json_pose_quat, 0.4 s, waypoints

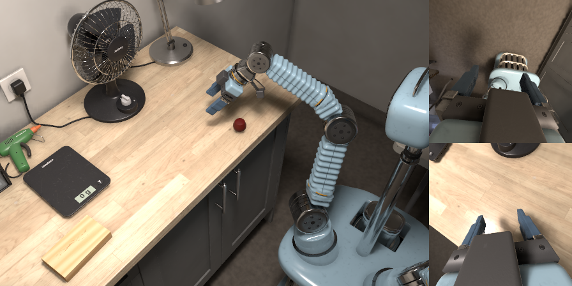R 122 -578 1009, 40 -49 -77, -77 -64 0, 72. L 425 202 932, 0 0 -100, 0 -100 0, 94. Camera 899 99 2006, -49 -42 -76, -64 76 -1
{"right": {"position": [0.122, -0.578, 1.009], "rotation": [0.144, 0.853, -0.398, 0.304], "gripper": 0.072}, "left": {"position": [0.425, 0.202, 0.932], "rotation": [0.001, -1.000, 0.000, 0.001], "gripper": 0.094}}

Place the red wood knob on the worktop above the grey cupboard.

{"right": {"position": [0.066, -0.464, 1.007], "rotation": [0.101, 0.885, -0.396, 0.221]}, "left": {"position": [0.425, 0.203, 0.932], "rotation": [0.000, -1.000, 0.000, 0.001]}}
